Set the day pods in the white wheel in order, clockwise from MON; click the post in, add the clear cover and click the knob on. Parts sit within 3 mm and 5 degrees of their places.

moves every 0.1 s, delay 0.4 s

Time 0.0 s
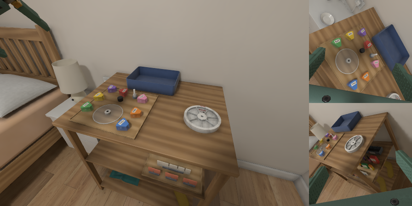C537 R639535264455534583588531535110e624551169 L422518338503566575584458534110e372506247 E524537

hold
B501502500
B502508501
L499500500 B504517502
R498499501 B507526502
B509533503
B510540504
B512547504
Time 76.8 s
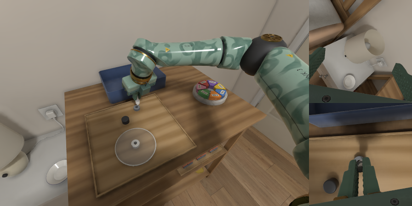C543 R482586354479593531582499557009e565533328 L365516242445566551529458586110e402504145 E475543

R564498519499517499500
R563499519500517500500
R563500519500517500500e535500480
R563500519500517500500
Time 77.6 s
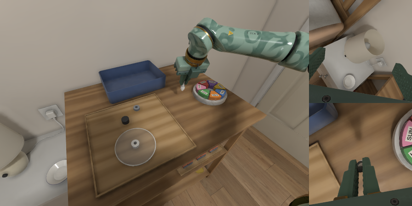C543 R533580370493594533598502517009e598531315 L365515242445566551529458586110e402504145 E475543

R536505511501506499500
R523506507501504499500
R513506504
hold
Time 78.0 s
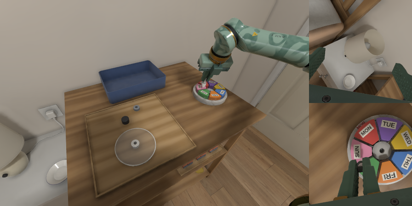C543 R559581377501593536600500497009e609533307 L365516242445566551529458586110e402504145 E475543

hold
hold
hold
hold
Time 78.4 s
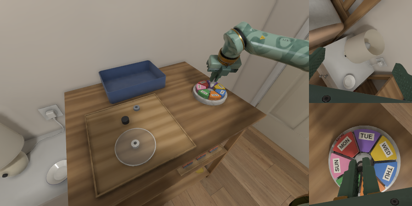C543 R568584380504593537600499492009e612535304 L365516242445566551529458586110e402504145 E475543

R500502499
R500504499
R500505500
R500505500500500501500
R500506499
R501505499
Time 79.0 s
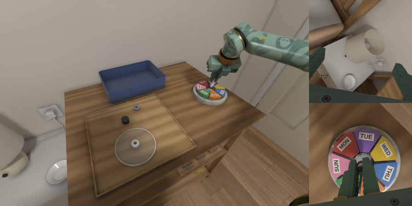C543 R568584380504593537600499492009e612535304 L365516242445566551529458586110e402504145 E475543

R501505500
R500505500
R500506499
R500505499
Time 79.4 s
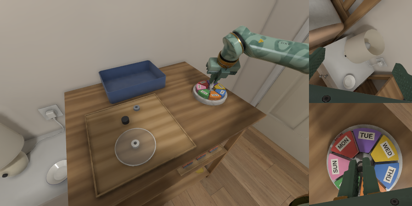C543 R568587380503593537600500492009e613536304 L365516242445566551529458586110e402504145 E475543

R500505500
R500505500
R500505499
R500505499
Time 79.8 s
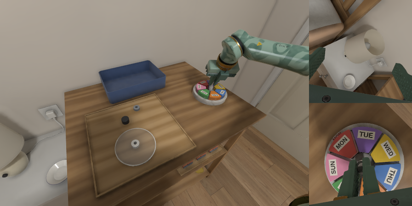C543 R568589380503593537600499492009e613536304 L365516242445566551529458586110e402504145 E475543

R500505500
R500507500
R500509500
R500512500
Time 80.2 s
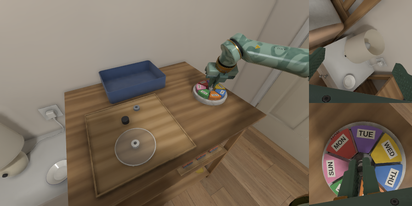C543 R568592380504593537600499492009e613537304 L365516242445566551529458586110e402504145 E475543

R500514500
R500516500
R500502502499500500500
R500501501
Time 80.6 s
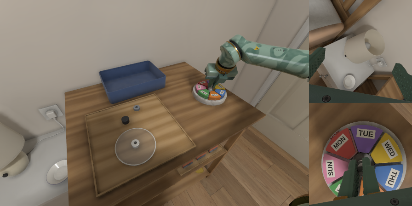C543 R568592381504592538600499492009e613537305 L365516242445566551529458586110e402504146 E475543

hold
R500501500500500500500 L500499499
hold
hold
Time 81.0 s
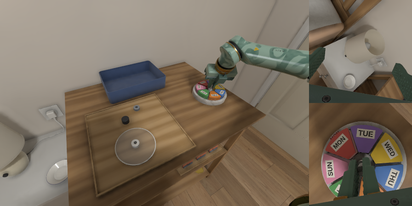C543 R568592381504592538600499492009e612537305 L365516242445566551529458586110e402504146 E475543

R499499500499500500500
R499498500
hold
hold
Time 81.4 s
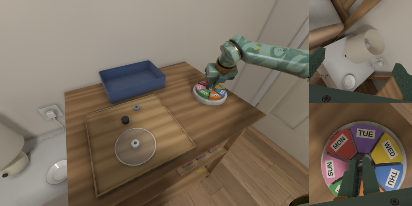C543 R568592380504593537600499492009e613537304 L365516242445566551529458586110e402504145 E475543

R500499499500500500500
hold
hold
hold
R500499500500500500533
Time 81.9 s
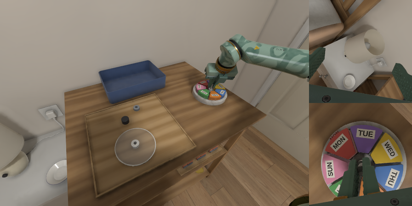C543 R568592380504593537600499491009e612537304 L365515242445566551529458586110e402504145 E475543

hold
hold
R500500499
R500499499
R500491499499500500500
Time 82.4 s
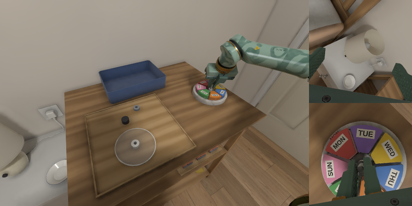C543 R568592380504593537600499492027e613537304 L365516242445566551529458586110e402504145 E475543

R500481499
R490475492499497500500
R478473481499494500500
R465478470498491500500
R456486462497488500500
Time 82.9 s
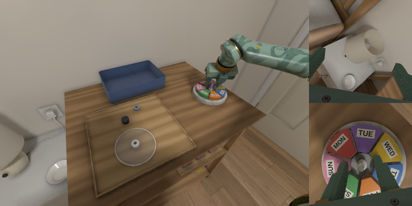C543 R568591380504593537600499491042e612537304 L365516242445566551529458586110e402504145 E475543

R452493459497486499500
R450496458497484499500
R450498457498483500500e486494512
R450500457498482500500e483493514
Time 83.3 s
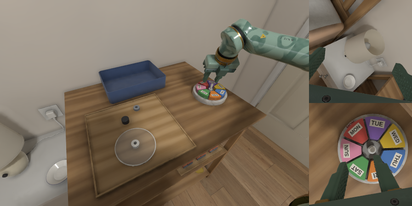C543 R559581373501594535600499499042e612534305 L365516242445566551529458586110e402504145 E475543

R450500457498482500500e477492517
R450500457498482499500
R450500457498481500500
R449501456498481501500
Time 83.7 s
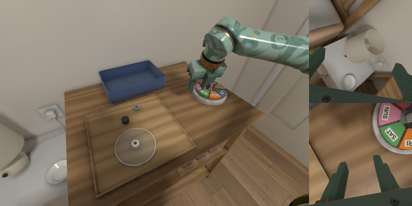C543 R538578355495595532598498521042e608532309 L365516242445566551529458586110e402504145 E475543

R449503456499482501500
R450505456499482501500
R452510458498484501500
R454517460498486502500
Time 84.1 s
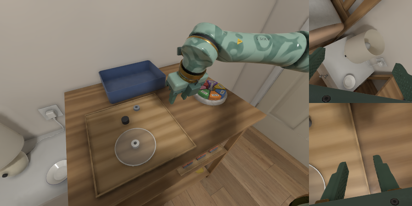C543 R517578337488595528588498547042e596529317 L365516242445566551529458586110e402504145 E475543

R462523467499488502500e459510510
R473527476500491501500
R485524486500494501500
R493518494500496501500
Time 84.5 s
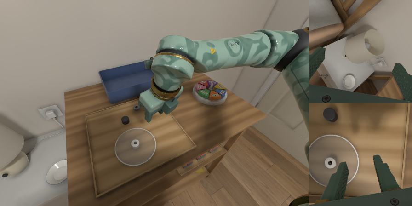C543 R496581319481596522574499567042e577529325 L365516242445566551529458586110e402504145 E475543

R498511498
hold
hold
hold
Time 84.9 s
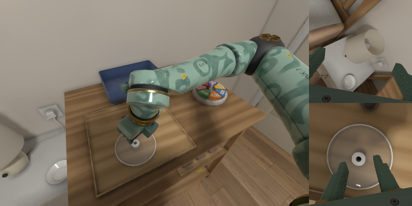C543 R484591309477595519564500577042e563533328 L365516242445566551529458586110e402504145 E475543

R499508500
R498516500
R498518500
R499515500
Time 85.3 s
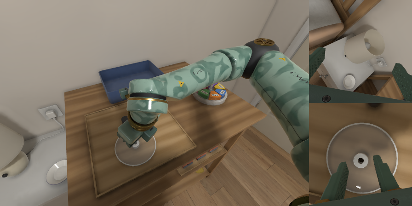C543 R483593308477595519563500578042e562535328 L365515242445566551529458586110e402504145 E475543

R500508500
hold
hold
R500500500500500501482
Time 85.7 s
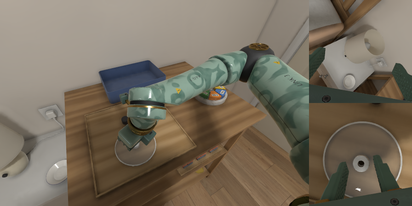C543 R483599309477595519563500578042e561538328 L365516242445566551529458586110e402504145 E475543

hold
hold
hold
R501498500500500500495
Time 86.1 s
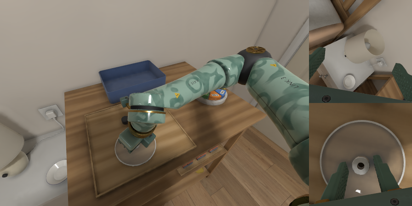C543 R483601309476595519563500578042e561540328 L365515242445566551529458586110e402504145 E475543

R501490500
R502479501500501500500
R510469507500505499500
R520462515500508499500
R532466526500511499500
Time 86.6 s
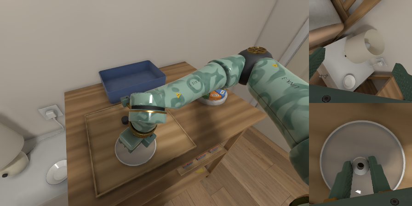C543 R483601309476595519563501578027e562540328 L365516242445566551529458586110e402504145 E475543

R541474534500513499500
R546483539500515500500
R548490540501516499500
R549495541501517499500
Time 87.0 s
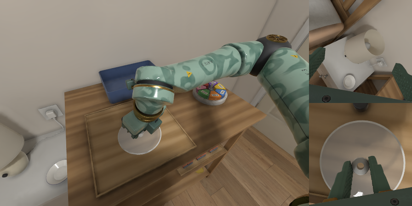C543 R489587313478595521569500572027e567533327 L365516242445566551529458586110e402504145 E475543

R549498541501518499500
R549499541502518500500e535502479
R549500541502519500500e530502480
R549500541501518500500e525504482
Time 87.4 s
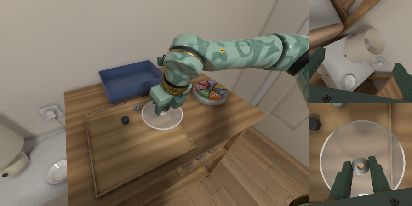C543 R508581330483595525583500555027e587530321 L365515242445566551529458586110e402504145 E475543

R550500541501518500500e522505483
R549501541501517500500
R549501541500516500500
R548502540499515500500
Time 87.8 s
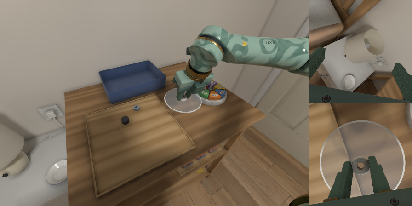C543 R529580348490595530595500531027e603532313 L365516242445566551529458586110e402504145 E475543

R547503538499514500500
R541505533500511499500
R533506526500508499500
R522507518501505499500
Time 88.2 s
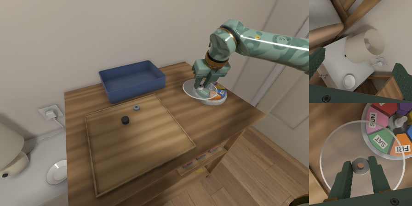C543 R550581365497595531600501508027e610534307 L365516242445566551529458586110e402504145 E475543

R513507511
R506505505
R502502501500501500500
hold
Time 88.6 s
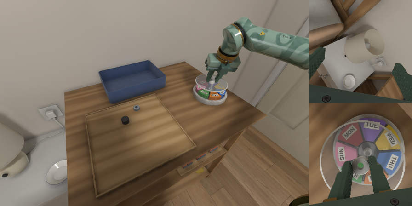C543 R565583377501595530600501493027e611535305 L365516242445566551529458586110e402504145 E475543

hold
hold
R500502500
R500504500
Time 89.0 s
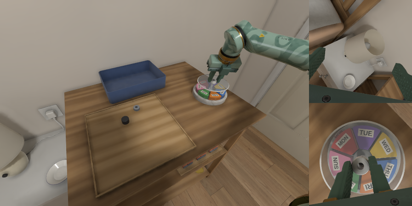C543 R568585379502595530600501491027e611536306 L365516242445566551529458586110e402504145 E475543

R500505500
R500505499
R501505499
R500506500
R500505500
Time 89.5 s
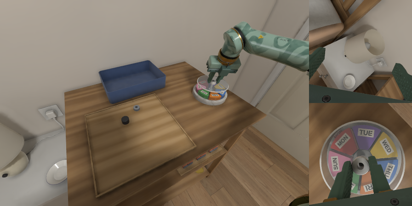C543 R568586379502595530600500491027e611536306 L365516242445566551529458586110e402504145 E475543

R500505500
R500505499
R500505499
R500505500
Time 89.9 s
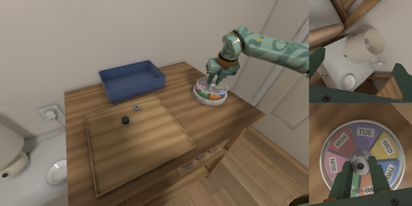C543 R568589379502595530600500491027e611537306 L365516242445566551529458586110e402504145 E475543

R500505500
R500503500
hold
hold
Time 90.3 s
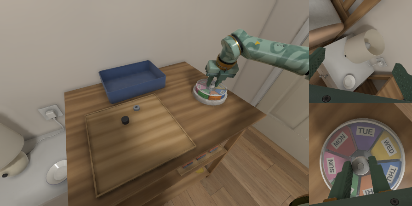C543 R568591379502595530600500491027e611537306 L365516242445566551529458586110e402504145 E475543

R500500499500500500517
hold
hold
hold
R501497500
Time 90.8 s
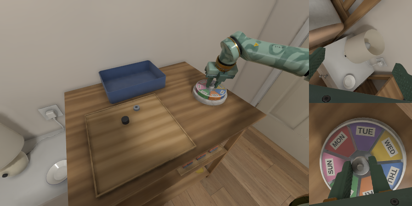C543 R568592380502595530600500491027e611538306 L365516242445566551529458586110e402504145 E475543

R501488500
R496479498501499500500
R482475491501496500500e497490503
R467476485501493500500
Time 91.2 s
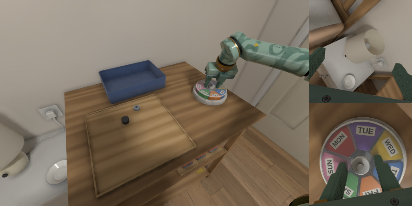C543 R568592379502595530600500491044e611538306 L365516242445566551529458586110e402504145 E475543

R454482479501490500500
R446489475502488500500
R444495474502487500500
R444498474501486500500
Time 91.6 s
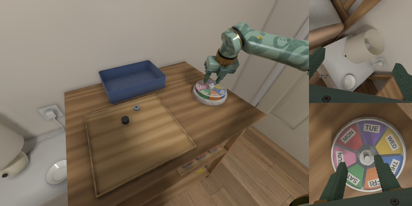C543 R563584377501595531600500495044e611535306 L366515242445566551529458586110e402504145 E475543

R443499474500484500500
R443499473499484500500
R443500473499483500500e469494518
R443501473500483500500e464494518
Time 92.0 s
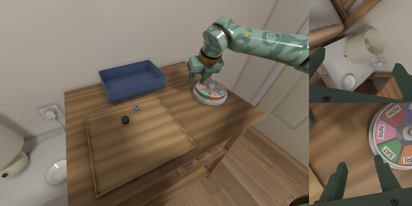C543 R540579367496594534599500513044e606532310 L366515242445566551529458586110e402504145 E475543

R444501473500484500500e461495517
R444502473499484500500e459498516
R443503473499484501500e456500514
R445506474500485502500e457502511
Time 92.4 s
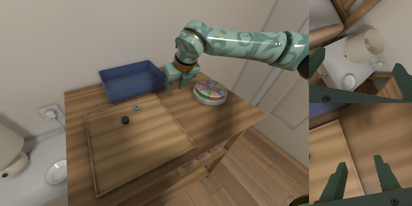C543 R515580356489594532593499537044e594531318 L365515242445566551529458586110e402504145 E475543

R447511474500486502500
R453517477500489501500
R463523483501491501500
R476525489501494501500
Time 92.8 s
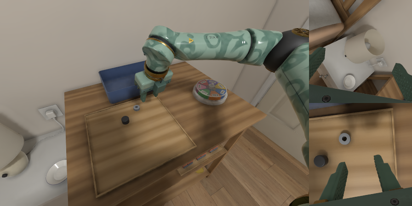C543 R491581344482594527582499557044e576529325 L365515242445566551529458586110e402504145 E475543

R488521494501496501500
R496514499
R499507500
hold
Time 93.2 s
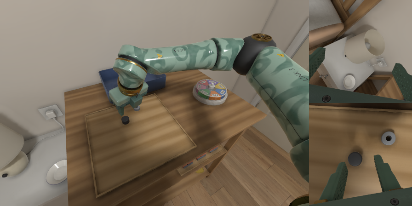C543 R473589335477594525572499569044e559533328 L365515242445566551529458586110e402504145 E475543

hold
R500507501499499500500
R499515501498499500500
R499517501498500501500
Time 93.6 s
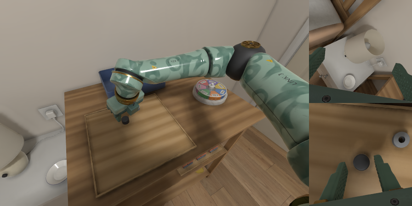C543 R470594334476594525570499571044e556537328 L365515242445566551529458586110e402504145 E475543

R500514500
R501508500
hold
hold
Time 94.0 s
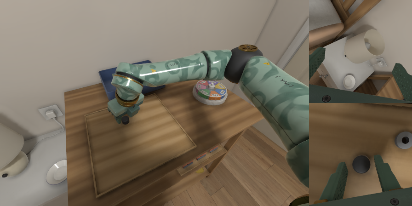C543 R470598335476594523570501572044e555539328 L365515242445566551529458586110e402504145 E475543

hold
R500499499500500500472
hold
hold
hold
